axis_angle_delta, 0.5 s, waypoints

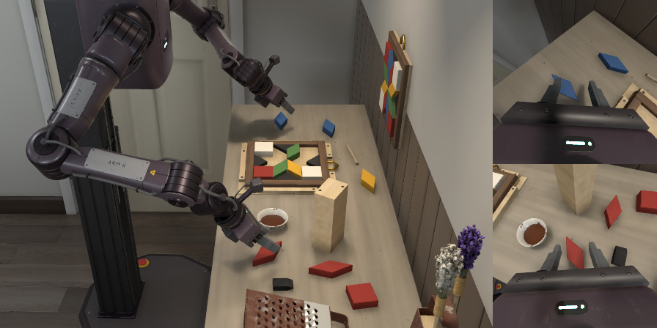R 412 -440 53, 59 30 -75, 44 -90 0, 54. L 448 185 72, 51 44 -74, 65 -76 0, 54. Base. Camera 433 -1502 939, -5 84 -54, 100 5 -2

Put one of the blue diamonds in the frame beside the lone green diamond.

right position: 0.0 0.1 0.0; rotation: -0.16 0.87 -0.46 0.1
left position: -0.7 2.4 -1.9; rotation: 0.00 0.01 1.00 26.9
base: 0.0 0.0 0.0
